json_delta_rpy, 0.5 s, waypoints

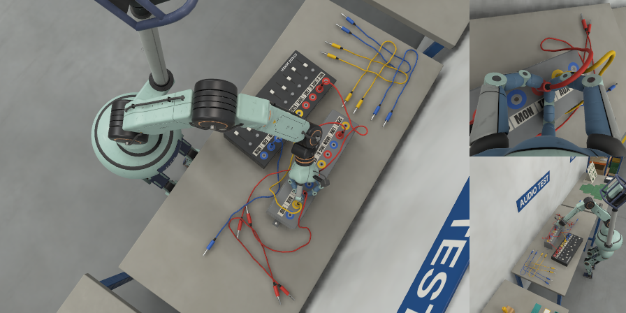R 553 118 964, 44 -54 -72, -77 -64 2, 7, tips 0 -17 129, 8 5 127, -6 6 129. Base. Camera 418 -96 2143, -11 17 -98, 84 54 0

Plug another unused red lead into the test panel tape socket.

{"arm": {"position": {"x": 0.1, "y": -0.7, "z": -10.0}, "rotation": {"roll": 0.0, "pitch": 0.3, "yaw": 0.1}, "grip": 0.00, "thumb": {"thumb_x": 0.0, "thumb_y": 15.8, "thumb_z": -8.8}, "index": {"index_x": -14.1, "index_y": -9.0, "index_z": -12.8}, "middle": {"middle_x": 14.2, "middle_y": -10.6, "middle_z": -15.2}}, "base": {"forward": 0.0, "left": 0.2, "turn_left": 0.0}}
